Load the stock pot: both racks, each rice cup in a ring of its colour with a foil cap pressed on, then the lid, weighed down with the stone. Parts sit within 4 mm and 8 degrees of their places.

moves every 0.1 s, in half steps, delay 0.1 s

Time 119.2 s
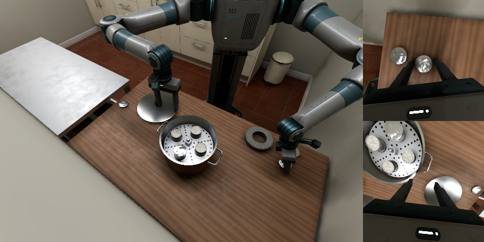C552 R473646387500600500410500543074e419579449 L616690331532594488466500406074e656580375

R381542580500544500500
R382542578500544500500
R381540580500546502500
R382540578500546502500
R382540578502546500500
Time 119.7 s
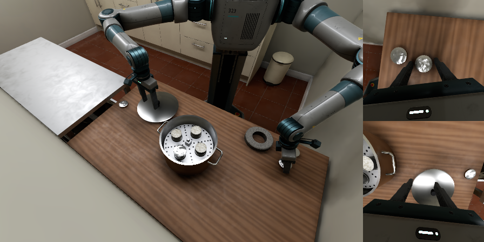C552 R449655403500600500428501569074e409582476 L616690331532594488466500406074e656580375

R382540578502544500500
R382540578500544500500
R382540578500542502500
R382542578500542502500
R382544578500540502500
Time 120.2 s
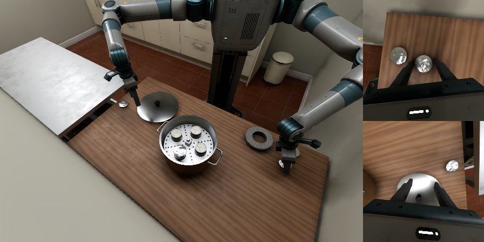C552 R424663419501600500452500588074e406581499 L616690331532594488466500406074e656580375

R384548576500538502500
R391550571500534502500
R402550565500530502500 L502498500500500500481
R422550552500524502500
R447548538500518502500
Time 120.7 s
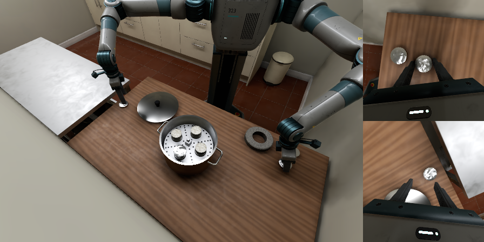C552 R403673432500600500474500597074e407578513 L616690331532594488466500406062e656580375

R470532521
R488516510500506500500
hold
hold
hold
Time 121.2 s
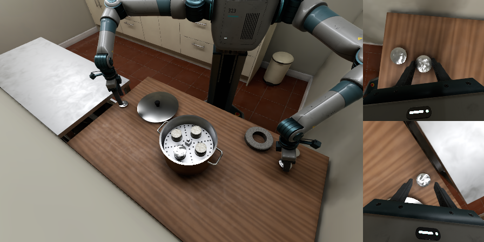C552 R396679437500600500482500598074e407578515 L616690331533594488466500406056e656580375

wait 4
R504496501
L504500501
hold
R504498501
hold
hold
hold
L499470504e496478497
L493438505
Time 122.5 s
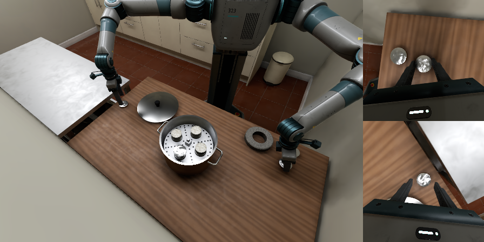C552 R397680437500600500482500598074e407578515 L616690330532594488466500406056e656580375

L476400508500504500500
L459382515500512500500
L434380521500522500500e480424501
L413390526500532500500e462430498
L393408533500540500500e444440495
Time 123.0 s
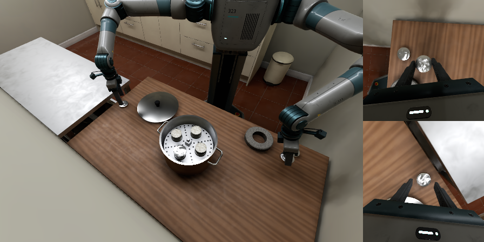C552 R397679437500600500482500598074e407578515 L610672332532594486461500408056e656568376

L380424537500546500500e432454493
L372440537502548500500e422462493
L368452539502550500500e414470494
L366462540502550500500
L366468540500550500500
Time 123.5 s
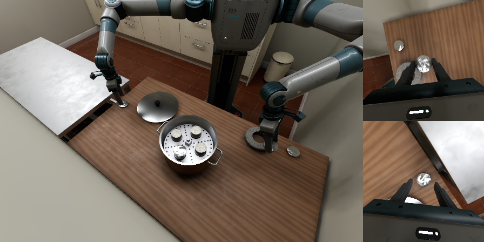C552 R397680437500600500482500598074e407578514 L588658338527594478437500422056e643558375

L367472541500550500500
L369474541500550502500e413490502
L369474541500552502500e412488506
L367472541500552502500e412490508
L365472542500552502500e407494511
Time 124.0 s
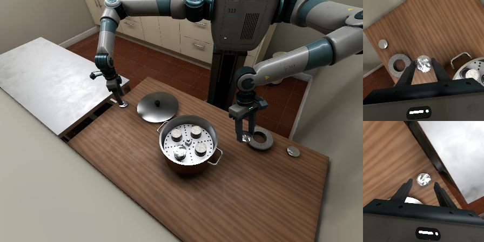C552 R397680437500600500482500598074e407578515 L558651348517594470412500452056e626555375

L363472542500550500500e404494514
L359476543500550500500e400500518
L359478545500548502500e399506520
L363484544500544502500e403512522
L373492542500538502500e409516523
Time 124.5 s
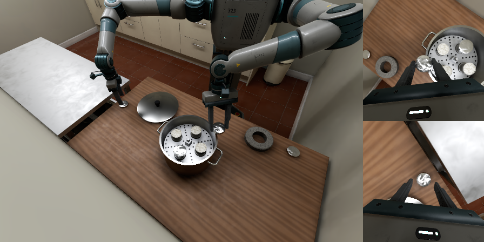C552 R397679437500600500482500598074e407578515 L530646356505594466401501486056e606553378

L399506534500530502500
L425516526500522502500
L459516515500514502500
hold
hold
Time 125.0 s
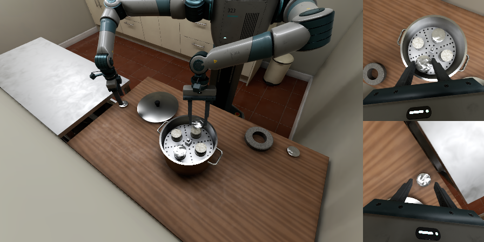C552 R397680437500600500482500598074e407578515 L509648363498594466400500507056e592557382

L502498502
hold
hold
R500518502 L502522502
R500536502 L502546502
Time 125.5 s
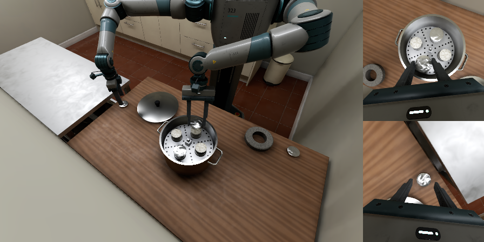C552 R397680437500600500482500598074e407578515 L509648363497594466400500508056e592557382

R502550502 L503564505
R502550500 L502562502e482540501
R504540501 L502550502
R504530503 L504536503
R502516502 L504520503
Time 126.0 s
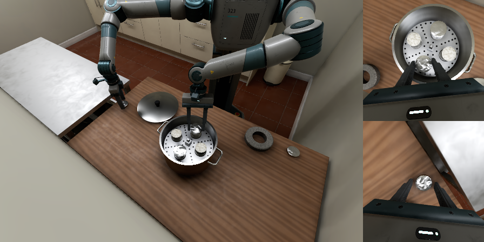C552 R397689437500600500482500598074e407580511 L509660363497594466400500508056e590564382

R502506502 L504508503
hold
R502498502500500502481 L504500503500500500507
hold
hold
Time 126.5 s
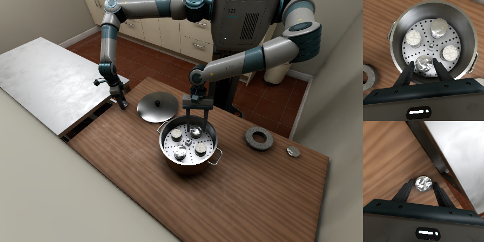C552 R396691437500600500482500598058e407581510 L509662363497594466400500508063e590565382

hold
L502494500
L501482496
L502468490
L502466490
L501474494
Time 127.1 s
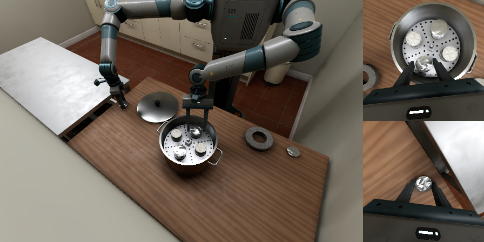C552 R396691437500600500482500598057e407581511 L509660363497594466400500508063e590565382

hold
L502494502
hold
L502498502500500500473
hold
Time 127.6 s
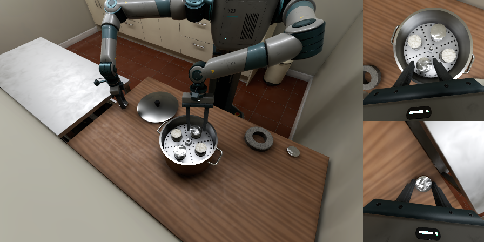C552 R396691437500600500482500598057e407581511 L508657362497594466400500508063e591563382

hold
hold
L504500503
L504502503
L504510503
L502518502
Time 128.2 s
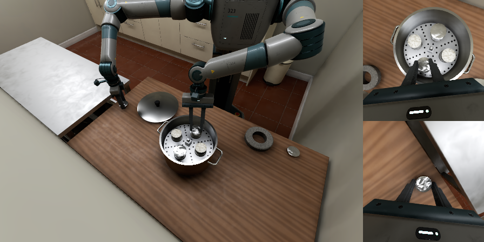C552 R396691437500600500482500598057e407581511 L508657362497594466400500508036e591563382

L502526500
L502530500
L504528501
hold
hold
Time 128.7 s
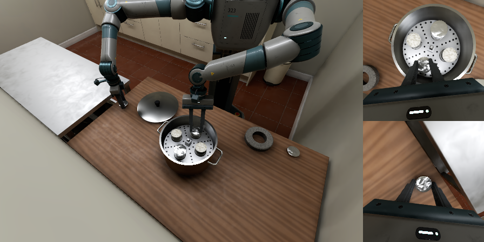C552 R397690437500600500482500598057e407581510 L508660362497594465400500508036e590566381

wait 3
R500498498
hold
hold
R500498498
hold
hold
R507472495 L511484498e500480502
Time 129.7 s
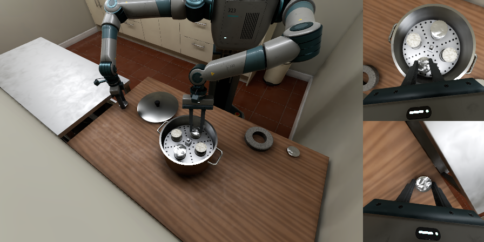C552 R396691437500600500482500598057e407581510 L508660362497594466400499508036e590566381

R514442488 L521446497e518456499
R535412471 L548422494498494500500
R556398459500500500500 L576414492496486499500
R579402442 L609438490494476499500
R593414428 L630466485492468499538e582458485
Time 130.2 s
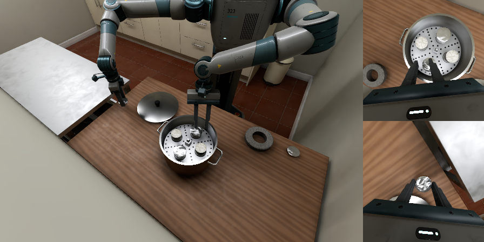C552 R402678431500600500482500598057e407579512 L516650361498594465400500504036e596558380

R601430418 L641492481492462499500e584470486
R606442414e498510413 L645506480490460498500e581480487
R608450413 L647516482490458498500e581492487
R610454411 L647520484490456496500e577500489
R612458411 L649524484490454496500e570504491
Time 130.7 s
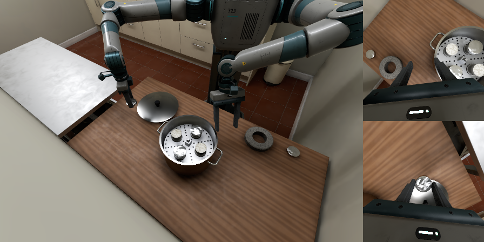C552 R422665414500600500482500598057e406581499 L544649356509591460403499478074e614551377

R612460409 L646526486491452494500
R612462409 L644526486489452494500
R612460409 L642524485491452494500
R612460411 L644524486491454492500e563514496
R612460409 L644524488491454492500e563514498
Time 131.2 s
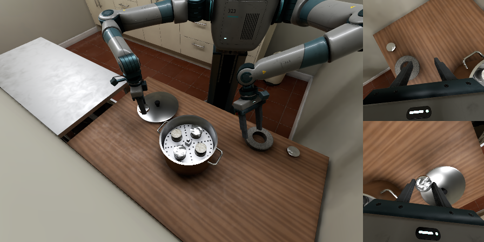C552 R444657395500600500482500598057e409582475 L573654352525588459415499447074e629553375

R612460409 L644526488491454490500e571532498
R612462409e556490371 L644528490491452490500e582550497
R612464409 L646530490493454491500e587558500
R612468409 L646534490493454491500e592566505
R608474415 L644540490493456491500e588566509
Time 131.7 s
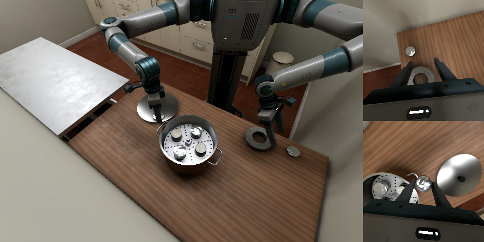C552 R466649376500600500482500598057e418581449 L602660349543584466437500422074e645559375

R602482422 L637548491493460491500
R584496437 L623556492495464491500
R562510454 L604564495495468491500
R535514473e530512466 L575566498497474493500e533574508
Re517508483 L547558500497480495500e518568503
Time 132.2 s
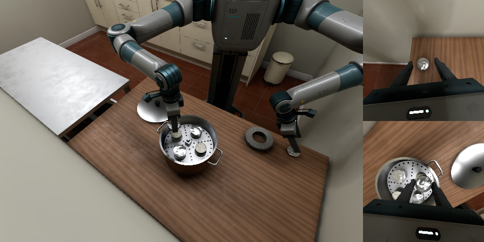C552 R484648361500600500482499598057e432580430 L628671346555580476460500408074e661571377

L524540502e510554504
Le498524500
hold
R502500502
hold
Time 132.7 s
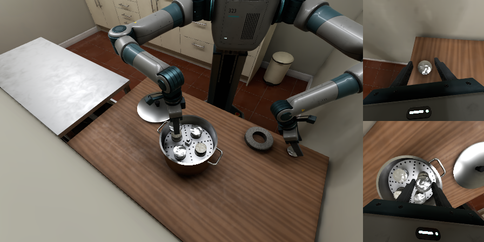C552 R485649360500600500482500598057e433581428 L632678346558579479467500406074e664580377

hold
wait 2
R501498506 L500498502
L498498502
hold
L500498502
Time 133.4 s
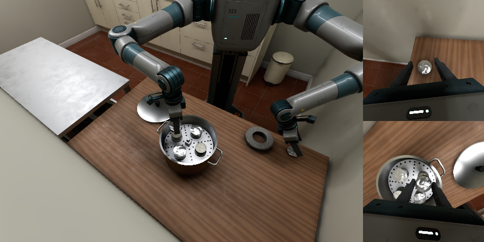C552 R485649361500600500482500598057e433581428 L632678346558579479466500406074e664580377

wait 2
R502522500 L502518502
R500546500 L502538502
R500562500 L502552502
R500562500 L502552502
R502550500 L502540500
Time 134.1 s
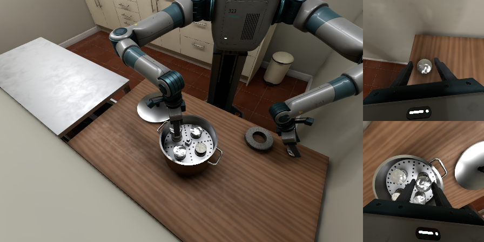C552 R485655360500600500482500598057e433584428 L632682346558579479466500406074e663583377

R502538502 L502532502e494532501
R502520502 L502518502e496524501
Le500518502
hold
R502502502500500500507 L500498500500500500481
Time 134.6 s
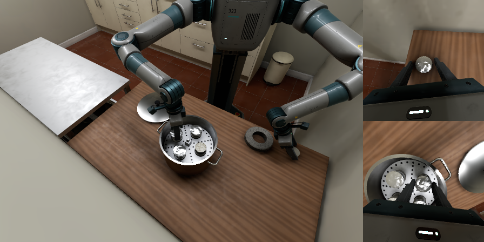C552 R485662360500600500482500598057e434588428 L632689346558579479466500406074e662588377

hold
hold
L502498502
R502494502
R502480502
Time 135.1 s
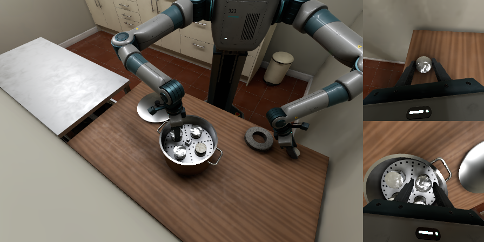C552 R485663360500600500482500598064e434588428 L632689346558579479466500406057e662589378

R500468502
R500466502
R500476502
R502486502
hold
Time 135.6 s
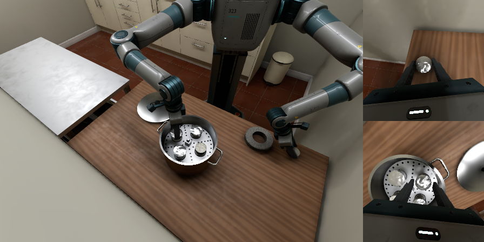C552 R485658360500600500482500598064e433586428 L632689346558579479466500406057e662589378

hold
R502498502500500500473
hold
hold
hold
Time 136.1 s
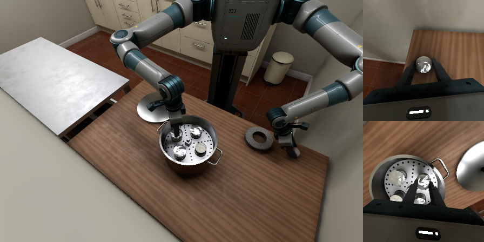C552 R485658360500600500482500598037e433586428 L632689346558579479466500406057e662589378

hold
R500502502
R500506502
R500514502
R502522502
R502528502
R502530502
